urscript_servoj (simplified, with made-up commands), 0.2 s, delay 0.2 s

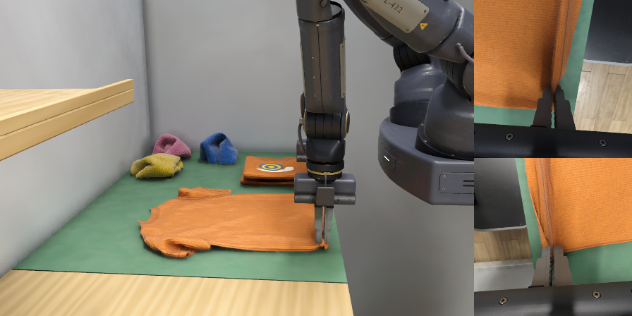R joints -31 62 -23 129 -33 -2 -39, 308 -120 805, 0 0 -100, 100 0 0, 3. L joints 9 54 7 131 -105 26 11, 310 173 804, 1 0 -100, -100 0 -1, 4. Torso joints 586. Base. Camera 355 1081 1192, 13 -96 -25, -99 -12 -2
right: servoj([-0.5480, 1.0784, -0.4041, 2.2510, -0.5695, -0.0428, -0.6778])
right: rq_move(249)
left: servoj([0.1560, 0.9480, 0.1158, 2.2841, -1.8385, 0.4571, 0.1992])
left: rq_move(247)
set_torso([0.586])
set_base([0.000, 0.000, 0.0000])

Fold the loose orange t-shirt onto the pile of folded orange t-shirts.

right: servoj([-0.5462, 1.0887, -0.4065, 2.2467, -0.5693, -0.0486, -0.6779])
right: rq_move(242)
left: servoj([0.1582, 0.9526, 0.1140, 2.2810, -1.8414, 0.4571, 0.1992])
left: rq_move(252)
set_base([0.000, 0.000, -0.0001])
